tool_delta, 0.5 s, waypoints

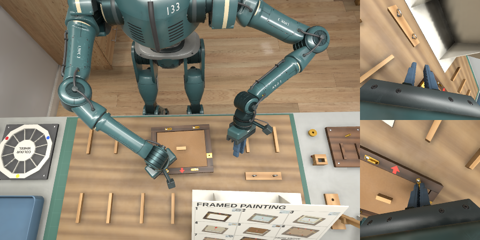R -109 877 125, 0 100 0, -75 0 -67, 3. L 179 818 173, -1 79 -61, -73 -43 -54, 20. Base. Camera 923, -5 94 35, 100 5 0

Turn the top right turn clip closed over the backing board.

R503491505500500578497 L500500501 B500500500
